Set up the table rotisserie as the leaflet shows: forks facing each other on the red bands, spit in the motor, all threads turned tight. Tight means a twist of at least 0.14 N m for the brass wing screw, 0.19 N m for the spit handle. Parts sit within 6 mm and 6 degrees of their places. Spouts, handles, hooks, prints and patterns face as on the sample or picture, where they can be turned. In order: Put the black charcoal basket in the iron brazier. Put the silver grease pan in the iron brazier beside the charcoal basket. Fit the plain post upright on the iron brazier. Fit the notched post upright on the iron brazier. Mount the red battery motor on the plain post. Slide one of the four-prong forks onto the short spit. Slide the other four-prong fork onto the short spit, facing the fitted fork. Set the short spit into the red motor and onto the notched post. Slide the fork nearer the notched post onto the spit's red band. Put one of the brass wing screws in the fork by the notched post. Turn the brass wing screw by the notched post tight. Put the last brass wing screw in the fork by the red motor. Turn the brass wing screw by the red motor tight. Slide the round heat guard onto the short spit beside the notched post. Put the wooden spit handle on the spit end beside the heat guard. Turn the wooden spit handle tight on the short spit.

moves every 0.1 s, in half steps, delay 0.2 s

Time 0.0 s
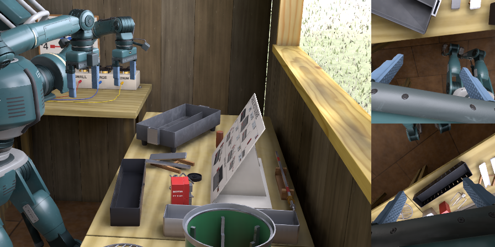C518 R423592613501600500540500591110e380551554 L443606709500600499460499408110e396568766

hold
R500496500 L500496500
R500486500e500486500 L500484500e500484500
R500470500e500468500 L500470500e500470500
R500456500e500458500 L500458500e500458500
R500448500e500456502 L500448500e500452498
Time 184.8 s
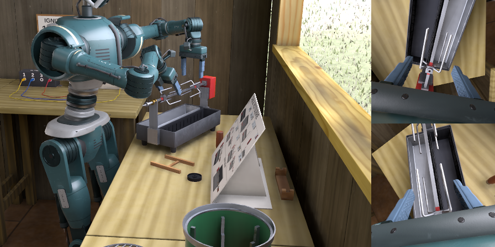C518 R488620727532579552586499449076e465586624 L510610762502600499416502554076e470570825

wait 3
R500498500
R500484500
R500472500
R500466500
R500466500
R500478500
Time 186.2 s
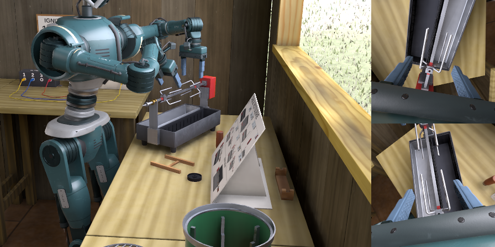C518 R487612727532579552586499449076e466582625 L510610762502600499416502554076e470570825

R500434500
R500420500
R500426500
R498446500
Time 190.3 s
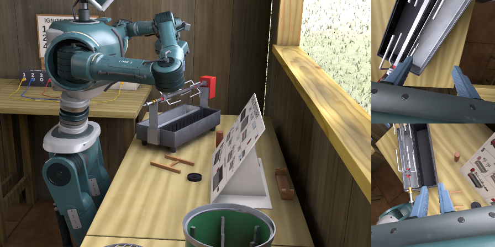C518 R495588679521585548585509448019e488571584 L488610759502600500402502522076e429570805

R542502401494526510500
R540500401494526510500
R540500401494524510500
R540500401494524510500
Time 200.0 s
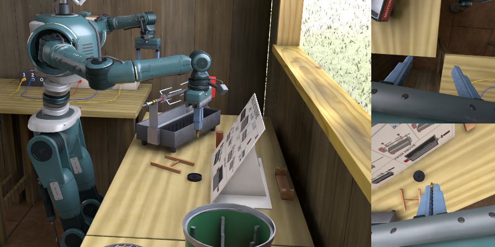C518 R513620618501600500462500407003e438577609 L459610813502600500402502522076e400570859

hold
hold
hold
R494484516500492500500
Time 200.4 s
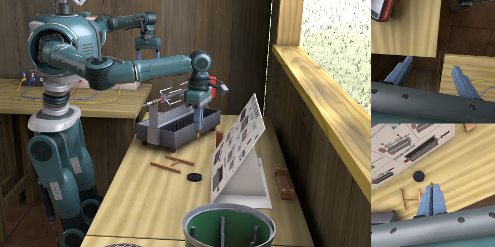C518 R513620618501600500462500407003e438577609 L459610813502600500402502522076e400570859

R489468534500482500500
R483448554500472500500
R476438567500466502500
R474438577500462502500
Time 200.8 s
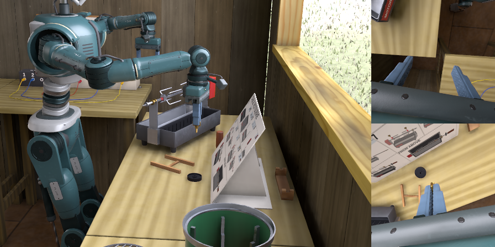C518 R511616622501600500470500405003e438576609 L459610813502600500402502522076e400570859

R472448583500462502500e510474506
R472462587500462502500e512472508
R472474591500462502500e510466512
R470486595502462502500e518476516
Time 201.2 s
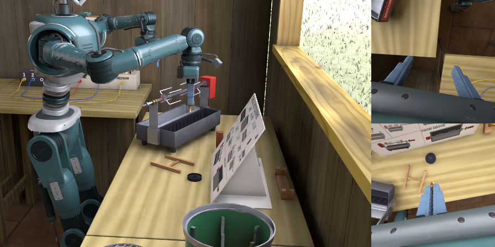C518 R505604639500600499497499400003e439571610 L459610813502600500402502522076e400570859

R470494599502462502500e520480520
R470498601502460500500e525480527
R470500601500462500500e527486531
R470500601500462500500e531492537
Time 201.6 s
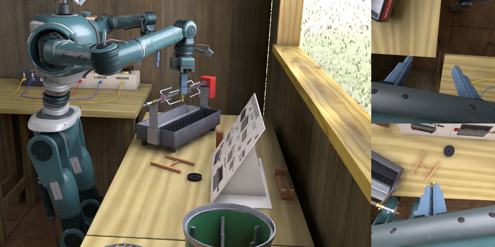C518 R499602659500600499526499403003e442566613 L459610813502600500402502522076e400570859

R470502601500462502500
R470500599500462502500
R468502599502462502500
R468506601502462500500
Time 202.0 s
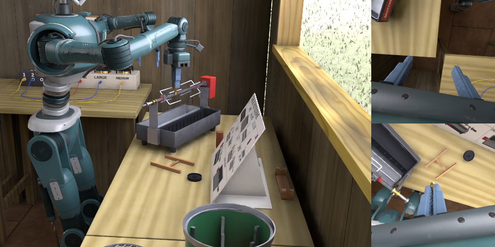C518 R492602681499600498552499414003e449564621 L459610813502600500402502522076e400570859

R470510599502462500500
R472514599500462500500
R472518595502462500500
R476518577502468500500
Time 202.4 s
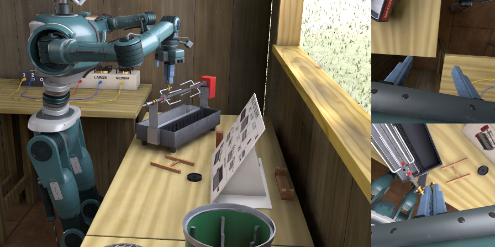C518 R486603699500600498571499430003e456564633 L459610813502600500402502522076e400570859

R483514554502470500500
R491508528502446502500
R498502510502416502500
R500500500502400500500
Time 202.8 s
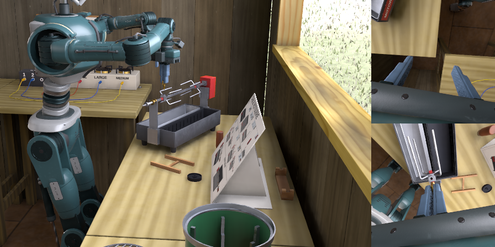C518 R481607717500600498589500454003e461565645 L459610813502600500402502522076e400570859

R500500498502394500500
R500500498500394502500
R500500500500394502500
R500500502502394500500e498484496
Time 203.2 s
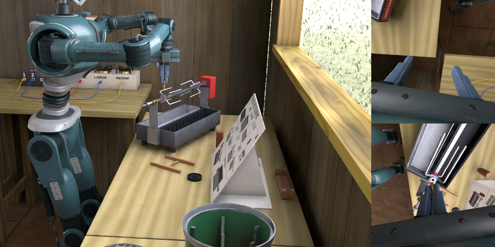C518 R481607717500600499597501525003e462566646 L459610813502600500402502522076e400570859

R500500500502394500500
R500498498502394502500e498488496
R500500500500394502500
R500498500500394500500
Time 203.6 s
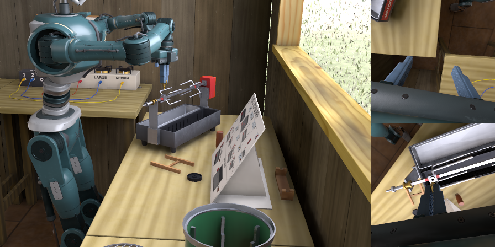C518 R481607717500600499552501585003e462565646 L459610813502600500402502522076e400570859

R500500500502394500500
R500500500502394502500
R500500500500394502500
R500500500500394502500
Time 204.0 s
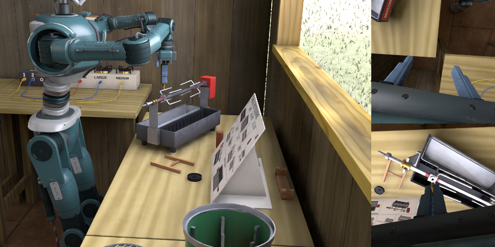C518 R481607717499600499478501598003e462565646 L459610813502600500402502522076e400570859

R500500500502402500500
R500500500502436500500
hold
hold
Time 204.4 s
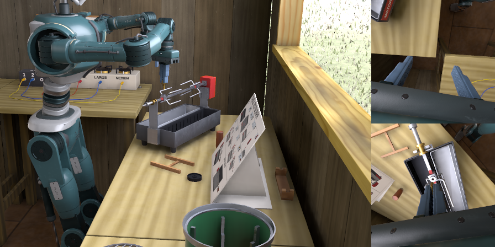C518 R481607717499600499423500564003e462566646 L459610813502600500402502522076e400570859

hold
R500516500496498502500
R500530498494496502500
R500530498
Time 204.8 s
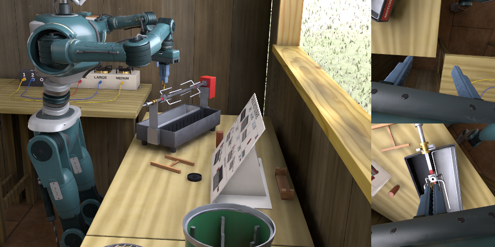C518 R481607717499600499416500555003e462566646 L459610813502600500402502522076e400570859

R500520498
R500510498
R500504500
hold
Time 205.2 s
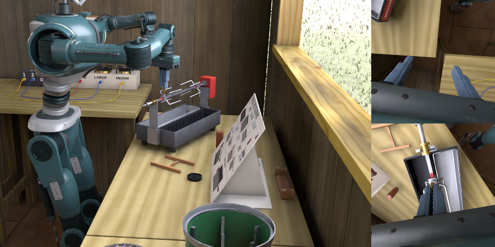C518 R481613717499600496416501554003e462568647 L459610813502600500402502522076e400570859

hold
R500506500
R500510500500502500500
hold
hold
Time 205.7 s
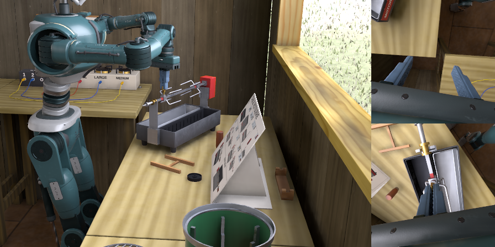C518 R481613717499600496416501554003e462569647 L459610813502600500402502522076e400570859

R500502500500546498500
R500502500498590498500
R500502500498610498500
R500502498496612496500
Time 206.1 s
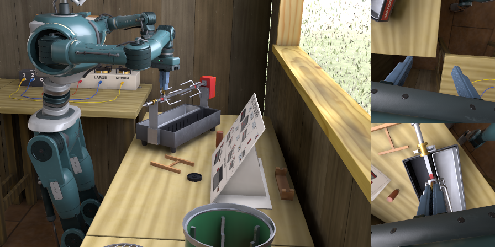C518 R481614717499600496423501564003e462569647 L459610813502600500402502522076e400570859

R500502498496614496500
R500502500498614496500
R500502500498612496500
R500502498498612496500
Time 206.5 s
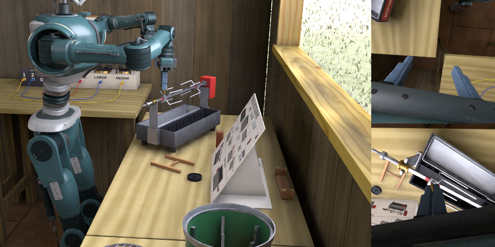C518 R481614717499600496493504600003e462569647 L459610813502600500402502522076e400570859

R500502498498612496500
R500502498496612496500
R502502500496612498500
R502502500498614498500e500488502
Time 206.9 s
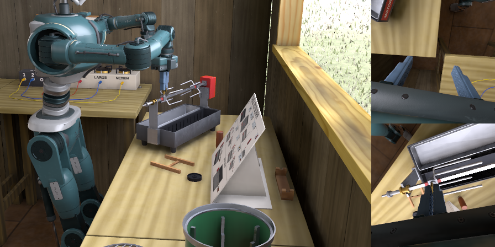C518 R481614717499600497560503580003e462569646 L459610813502600500402502522076e400570859

R500502500498614496500
R500502498496612496500
R500502498496612496500
R500502500496612496500
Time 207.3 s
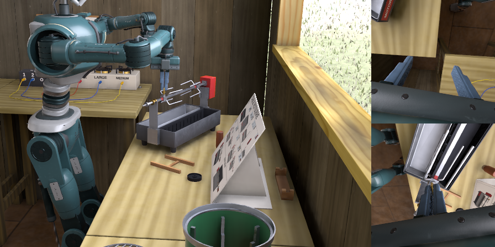C518 R481614717498600497600502500003e462567646 L459610813502600500402502522076e400571859

R500502500498612496500
R500502500498612496500
R500502500498612496500
R500502500496612496500
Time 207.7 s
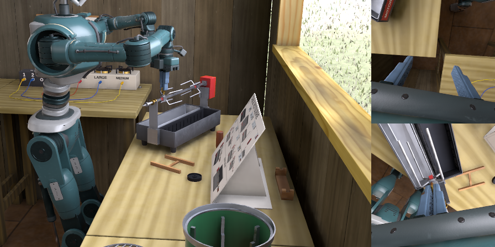C518 R481614717499600496575499434003e462566647 L459610813502600500402502522076e400571859

R500502500496614496500
R500502500498614496500
R500500500498612496500
R500500500498612498500
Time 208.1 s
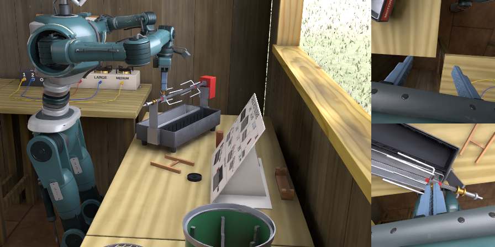C518 R481614716499600496493496400003e462566647 L459610813502600500402502522076e400571859

R500500500498612498500
R500500500498612496500
R500500500496612496500
R500500500496604496500
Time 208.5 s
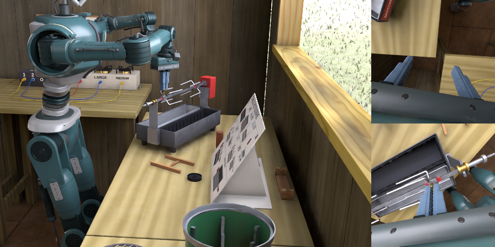C518 R481614716498600496422496437003e462565646 L459610813502600500402502522076e400571859

R500500500498566498500
R500500500500526500500
hold
hold
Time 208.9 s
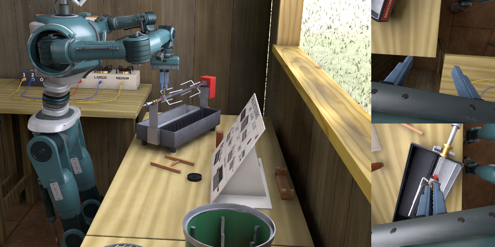C518 R481614716499600496400499500003e461564646 L459610813502600500402502522076e400571859

R500500500500500500537
hold
hold
hold
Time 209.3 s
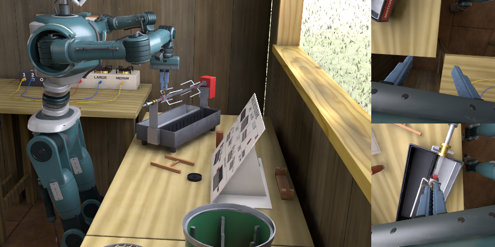C518 R481614716498600496400498503003e461564646 L459610813502600500402502522076e400571859

hold
hold
hold
hold
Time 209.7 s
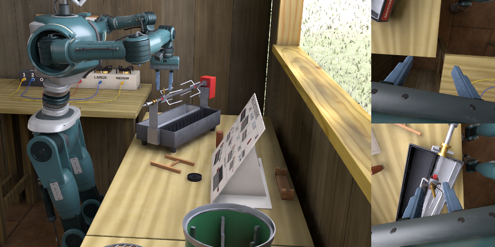C518 R481614716498600496400498503040e461564646 L459610813502600500402502522076e400571859

R500500500500454502500
R500500500502408502500
R500500502502386504500
R500500500502386504500
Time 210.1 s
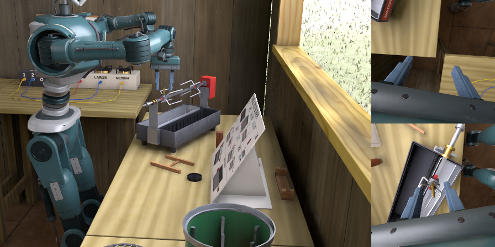C518 R481614716498600496402497481040e461564646 L459610813502600500402502522076e400571859

R500502500502386504500
R500502500504386504500
R500500500504384504500
R500500500502384504500
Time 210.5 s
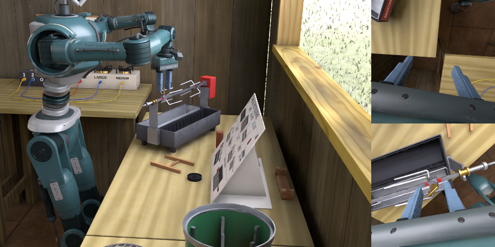C518 R481614716498600496448495415040e462565647 L459610813502600500402502522076e400571859

R500500500502386504500
R500500500502386504500
R500500500504384504500
R500500500504384504500
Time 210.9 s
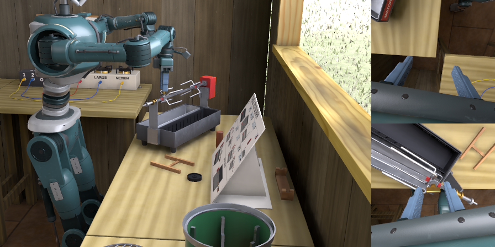C518 R481614717498600496529496404040e462567647 L459610813502600500402502522076e400571859

R500500500502386504500
R500500500502386504500
R500500500504386504500
R500500500504386504500
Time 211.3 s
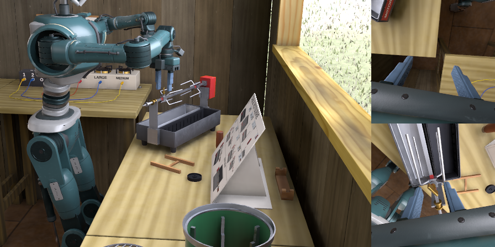C518 R481614716498600496591500458040e462568647 L459610813502600500402502522076e400571859

R500500500502384504500
R500500500502384504500
R500500500504386504500
R500500500504386504500
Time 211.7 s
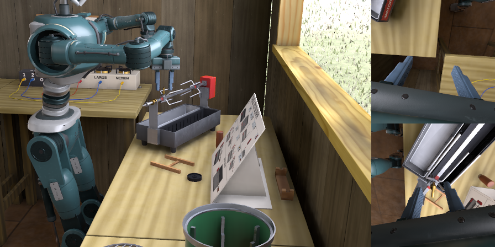C518 R481614716498600496592503539040e462569647 L459610813502600500402502522076e400571859

R500500500502384504500
R500500500502386504500
R500500500502386504500
R500500500502386504500
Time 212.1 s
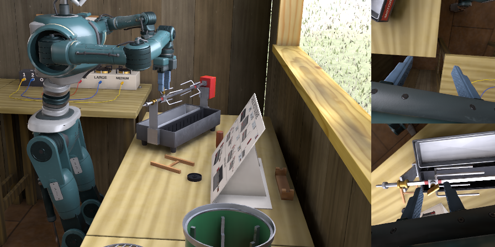C518 R481614716498600496532504595040e462569647 L459610813502600500402502522076e400571859

R500500500504384504500
R500500500504384504500
R500500500502386504500
R500500500502394502500
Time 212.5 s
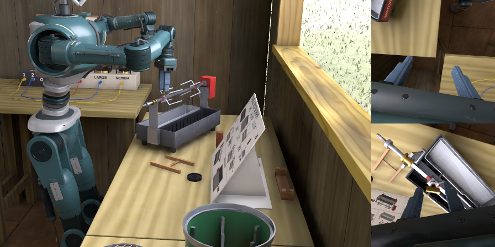C518 R481614716498600497451502587040e462570647 L459610813502600500402502522076e400571859

R500500500502432502500
R500500500500474500500
R500500500500496500500
hold
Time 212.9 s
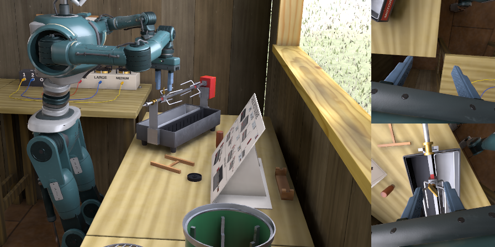C518 R481614716498600496411500545040e462570647 L459610813502600500402502522076e400571859

R500500500500500500460
hold
hold
hold
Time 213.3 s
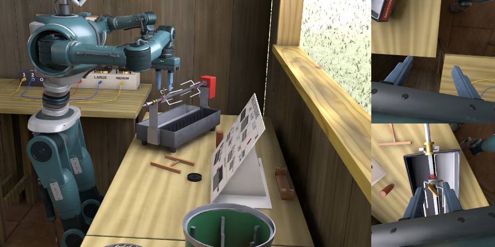C518 R481614716498600496410500543032e462570647 L459610813502600500402502522076e400571859

hold
hold
hold
hold
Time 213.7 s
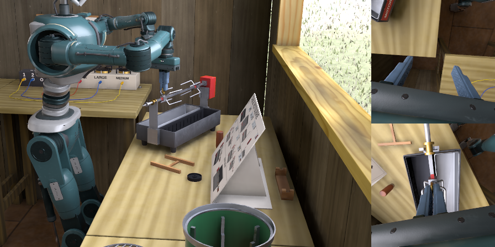C518 R481614716498600496410500543004e462570647 L459610813502600500402502522076e400571859

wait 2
R500500500500544498500
R500500500498588498500
R500500500498606496500
R500500500498606496500
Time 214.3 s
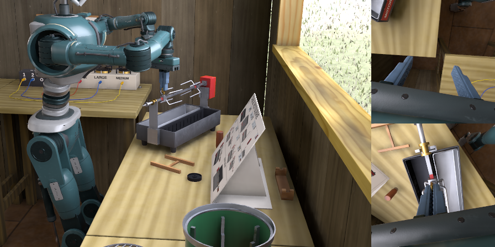C518 R481614716499600496421501561003e462570647 L459610813502600500402502522076e400571859

R500500500498606496500e500490500
R502500500498608498500
R500500500498608496500
R500500500498608496500
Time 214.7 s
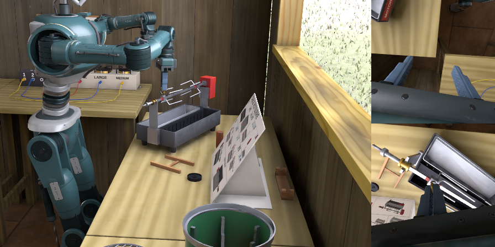C518 R481614716499600496486504599003e462569647 L459610813502600500402502522076e400570859

R500500500498606496500
R500500500498606496500
R500500500498608496500
R500500500498608496500
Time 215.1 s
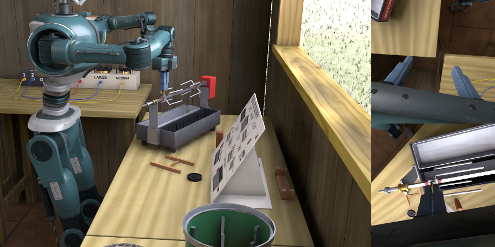C518 R481614717499600496560504580003e462569647 L459610813502600500402502522076e400570859

R500500500498608498500
R500500500498606498500
R500500500498606496500
R500500500496608496500
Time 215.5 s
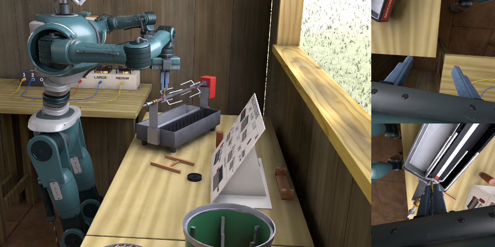C518 R481614717498600497599502514003e462568646 L459610813502600500402502522076e400570859

R500500500496608496500
R500500500498606496500
R500500500498606496500
R500500500498608498500e500488502
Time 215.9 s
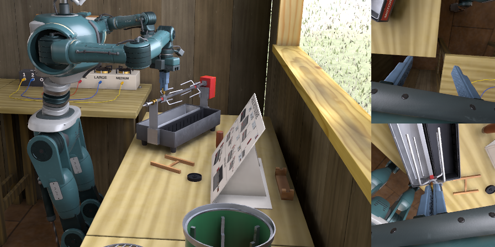C518 R481614717499600496580499441003e462568647 L459610813502600500402502522076e400570859

R500500500496608498500
R500500500496608496500
R500500500498608496500
R500500500498606496500
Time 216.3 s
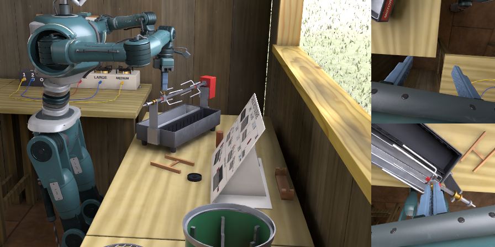C518 R481614717499600496525497403003e462566647 L459610813502600500402502522076e400571859

R500500500498606498500
R500500500498608498500
R500500500498608496500
R500500500496608496500
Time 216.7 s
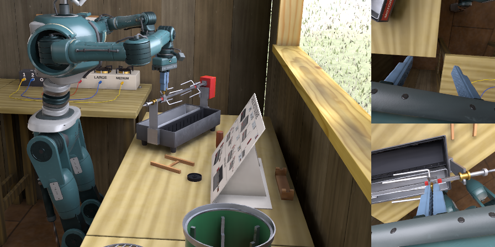C518 R481614717499600496449496414003e462566646 L459610813502600500402502522076e400571859

R500500500498606496500
R500500500498600498500
R500500500498564498500
hold
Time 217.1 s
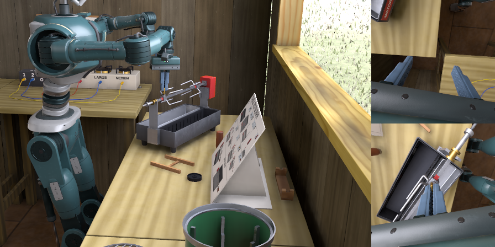C518 R481614717499600496401498484003e462565646 L459610813502600500402502522076e400571859

R500500500500504500500
hold
R500500500500500500537
hold
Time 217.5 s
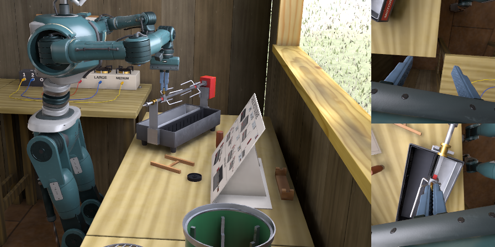C518 R481614717498600496400499503003e462564647 L459610813502600500402502522076e400571859

hold
hold
hold
hold
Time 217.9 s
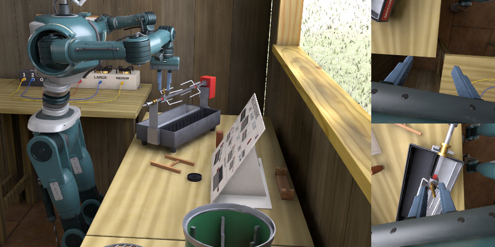C518 R481614717499600496400499503027e462564647 L459610813502600500402502522076e400571859

hold
hold
R500500500502454502500
R500500500502408504500
R500500498502388504500
